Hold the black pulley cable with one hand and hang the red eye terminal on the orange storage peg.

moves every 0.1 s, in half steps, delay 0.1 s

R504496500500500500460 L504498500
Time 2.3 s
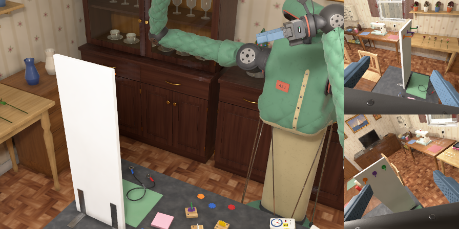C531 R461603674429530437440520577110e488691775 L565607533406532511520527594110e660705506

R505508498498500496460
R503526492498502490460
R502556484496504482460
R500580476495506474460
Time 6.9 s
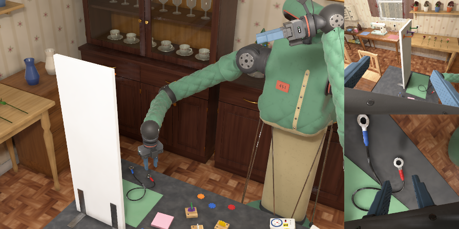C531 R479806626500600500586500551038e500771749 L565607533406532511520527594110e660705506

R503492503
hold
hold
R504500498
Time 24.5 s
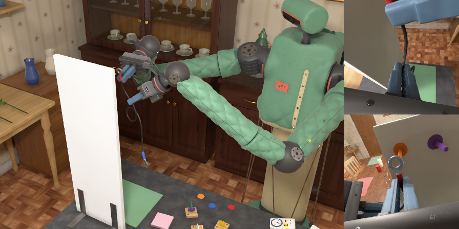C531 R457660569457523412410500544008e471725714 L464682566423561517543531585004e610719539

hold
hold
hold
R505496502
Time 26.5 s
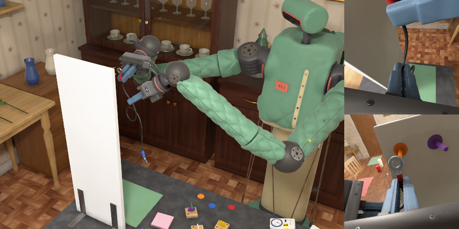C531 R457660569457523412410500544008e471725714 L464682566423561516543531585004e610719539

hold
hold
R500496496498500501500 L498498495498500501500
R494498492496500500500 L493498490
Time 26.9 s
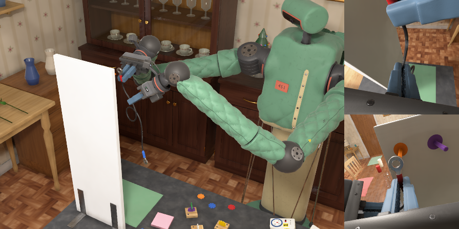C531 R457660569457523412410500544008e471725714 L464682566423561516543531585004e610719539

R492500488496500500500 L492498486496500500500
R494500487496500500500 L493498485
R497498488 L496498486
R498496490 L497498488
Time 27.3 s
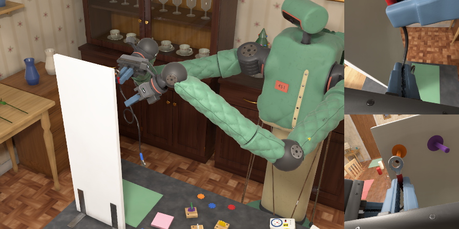C531 R455661566457520412410501544008e471727713 L462682563423562515543533584004e609717539

R498496490 L498496490
R497498488503498501500 L497498493501498502500
R496498486503496503500 L494500492503496503500
R493498485506494504500 L490500492506494504500
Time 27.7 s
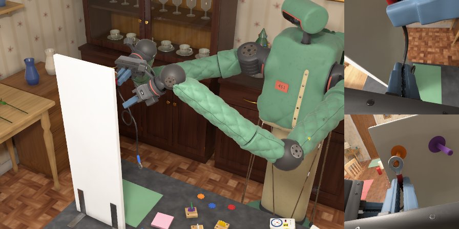C531 R453661564458521412410500543008e471727710 L460683561422561515542533585004e609717539

R491498484509492505500 L487500490510494507500
R490496483511492506500 L485500491512492508500
R489498481511492506500 L483500492512490508500
R489498481510490507500 L483498492510490507500e482514523
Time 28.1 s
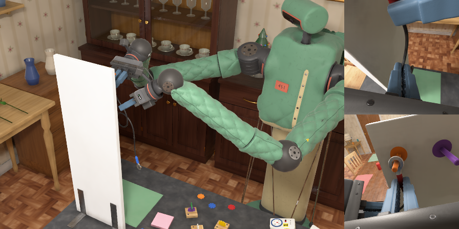C531 R450661560462525411408494538008e471725708 L456684558419557515536528589004e608719540

R491498484509492505500 L488500492507492506500
R494498487506494504500 L490500493507494506500
R499496492503498503500
R504496498
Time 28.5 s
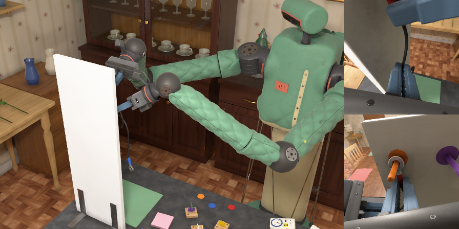C531 R448662556466529411406489533008e470723704 L453685557416553514531524592004e607722543

hold
hold
hold
hold
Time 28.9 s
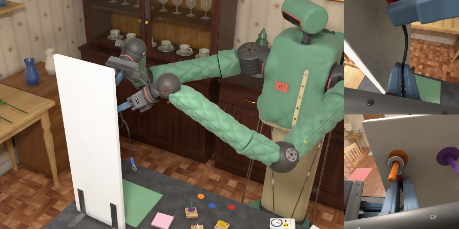C531 R448662556465529411406489533008e470723704 L453684557416553514530524592004e607722543

hold
hold
hold
hold
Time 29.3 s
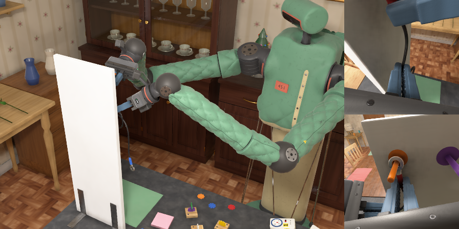C531 R448662556465529411406489533008e470723704 L453685557416553514530524592004e607722543

hold
hold
hold
hold
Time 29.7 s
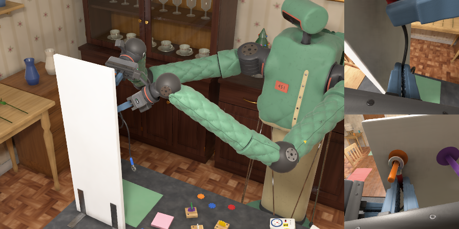C531 R448662556465529411406489533008e470723704 L453684557416553514530524592004e607722543

hold
hold
hold
hold
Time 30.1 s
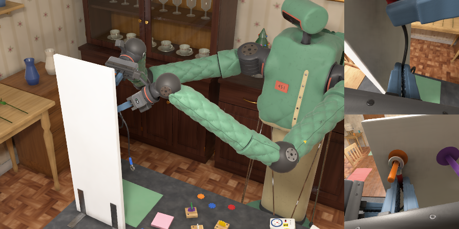C531 R448662556465529411406489533008e470723704 L453684557416553514530524592004e607722543

hold
hold
hold
hold
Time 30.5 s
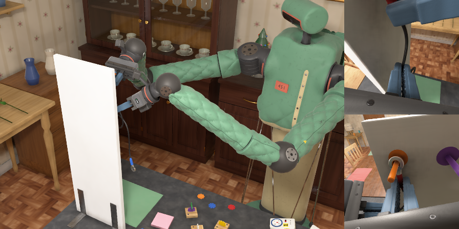C531 R448662556465529411406489533008e470723704 L453684557416553514530524592004e607722543

hold
hold
hold
hold
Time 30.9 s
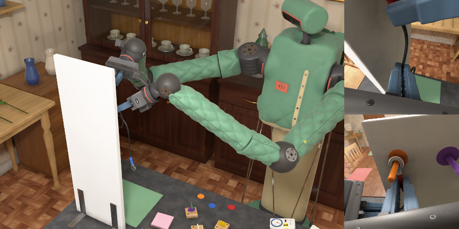C531 R448662556465529411406489533008e470723704 L453684557416553514530524592004e607722543

hold
hold
hold
hold
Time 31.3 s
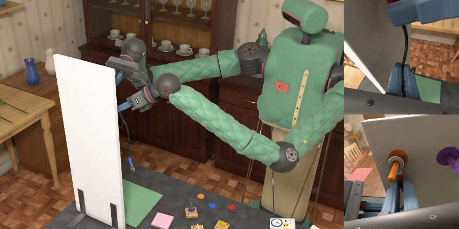C531 R448662556465529411406489533008e470723704 L453684557416553514530524592004e607722543

hold
hold
hold
hold
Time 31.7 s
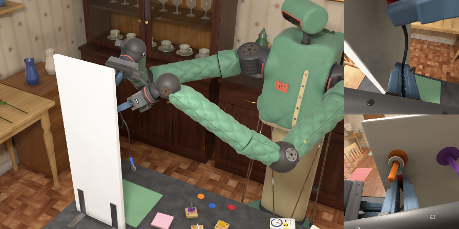C531 R448662556465529411406489533008e470723704 L453684557416553514530524592004e607722543

hold
hold
hold
hold
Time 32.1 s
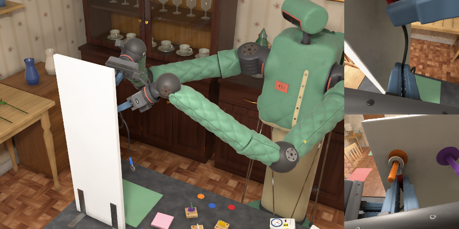C531 R448662556465529411406489533008e470723704 L453684557416553514530524592004e607722543

hold
hold
hold
hold
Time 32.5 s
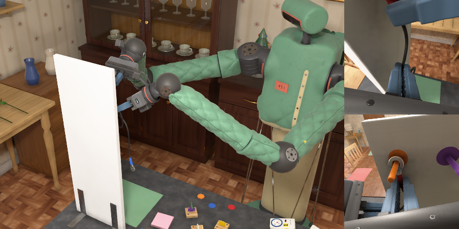C531 R448662556465529411406489533008e470723704 L453684557416553514530524592004e607722543

hold
hold
hold
hold
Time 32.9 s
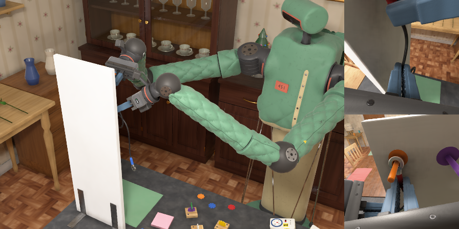C531 R448662556465529411406489533008e470723704 L453684557416553514530524592004e607722543

hold
hold
hold
hold
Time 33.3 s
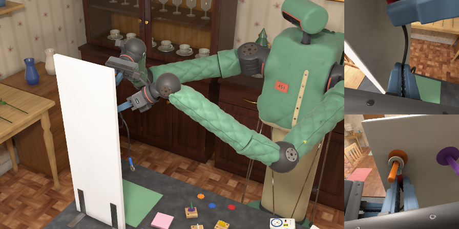C531 R448662556465529411406489533008e470723704 L453684557416553514530524592004e607722543

hold
hold
hold
hold
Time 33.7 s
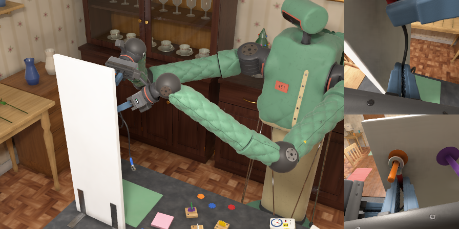C531 R448662556465529411406489533008e470723704 L453684557416553514530524592004e607722543

hold
R504496500500500500536
hold
hold
hold
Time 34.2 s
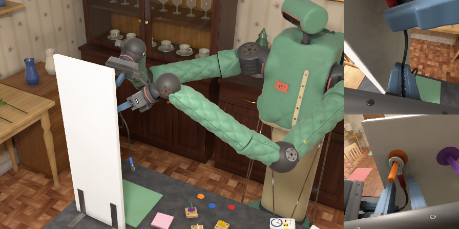C531 R448662556465529411406489533033e470723704 L453684557416553514530524592004e607722543

hold
hold
hold
hold
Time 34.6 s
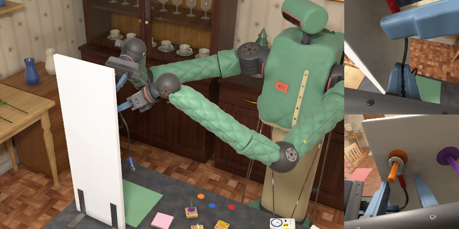C531 R448662556465529411406489533044e470723704 L453684557416553514530524592004e607722543

hold
R509494516 L504496500500500500522
R516492530 L506494499
R524490553e501494546 L520488500
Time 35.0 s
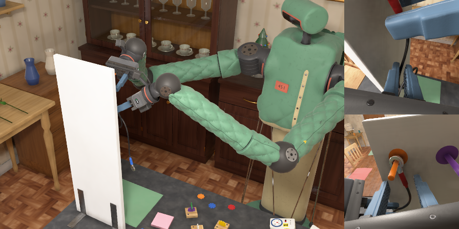C531 R448662558465529411406489533044e470723705 L453685556416553514530524592021e607722543

R530488568500498500500 L536478502
R535486578 L561472499
R536486580 L581466501
R536488576 L592468505e536520473
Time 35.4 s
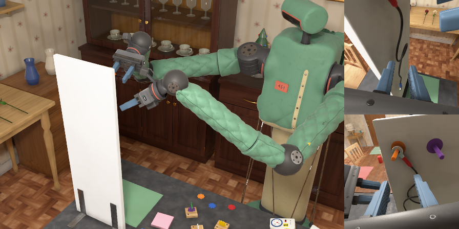C531 R454660572466529411406489532044e470720719 L462681557416553513530525592026e610723539

R532488567 L592472509e533520476
R524490553 L586480510e534522478
R516494535 L577484511
R507496516 L560488511
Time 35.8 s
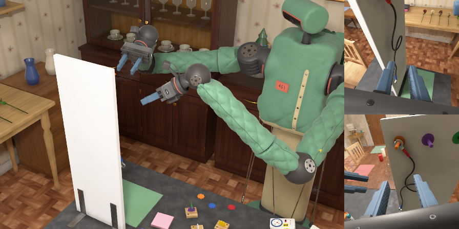C531 R459659585466529411406489532044e473716735 L480676558416553513530525592026e620727532

L543490507
L524494505
R504496500
hold
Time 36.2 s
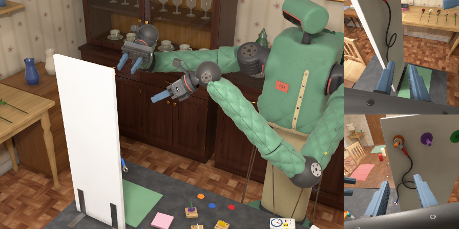C531 R459659586466529411406489532044e473715737 L487675559416553514530524592026e624729529

hold
R505496502
hold
hold
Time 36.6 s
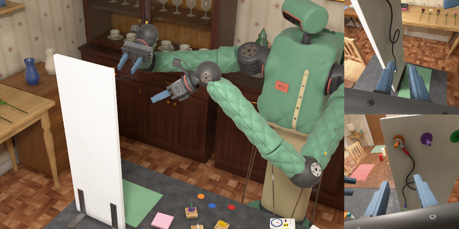C531 R459659587466529411406489532044e473715738 L487675559416553514530524592026e625729529

R506496499 L504496500
hold
hold
L504496500
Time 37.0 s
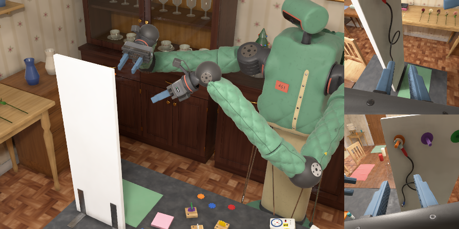C531 R460659586466529411406489532044e473715737 L487675559416553514530524592026e625729529

hold
hold
hold
hold
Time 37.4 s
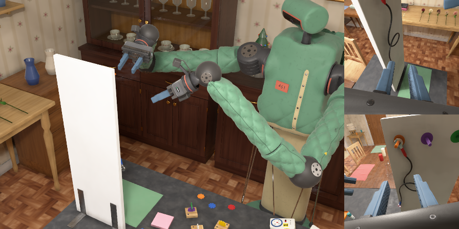C531 R460659586466529411406489532044e473715737 L487675559416553514530524592026e625729529

hold
hold
hold
hold
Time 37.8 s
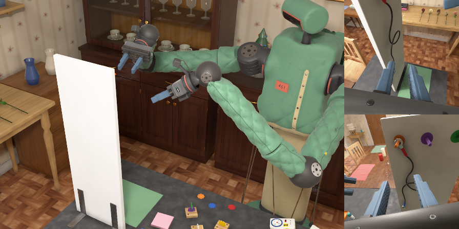C531 R460659586466529411406489532044e473715737 L487675559416553514530524592026e625729529

hold
hold
hold
hold
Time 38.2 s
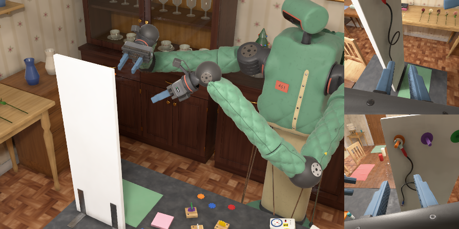C531 R460659586466529411406489532044e473715737 L487675559416553514530524592026e625729529

hold
hold
hold
hold
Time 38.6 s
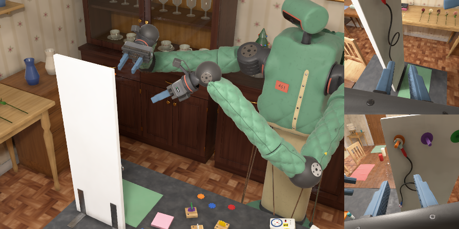C531 R460659586466529411406489532044e473715737 L487675559416553514530524592026e625729529

hold
hold
hold
hold
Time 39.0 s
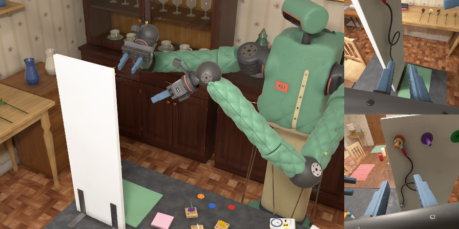C531 R460659586466529411406489532044e473715737 L487675559416553514530524592026e625729529

hold
hold
hold
hold
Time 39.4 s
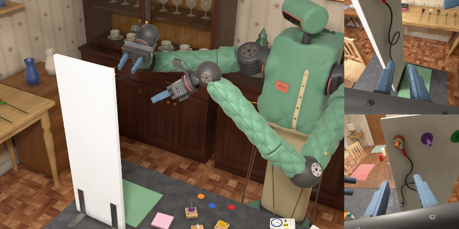C531 R460659586466529411406489532044e473715737 L487675559416553514530524592026e625729529

hold
hold
hold
hold
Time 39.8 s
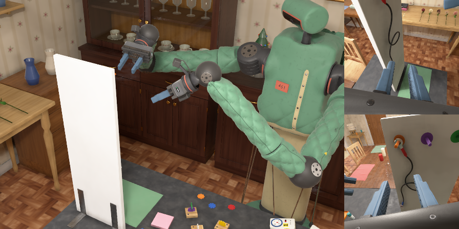C531 R460659586466529411406489532044e473715737 L487675559416553514530524592026e625729529

hold
hold
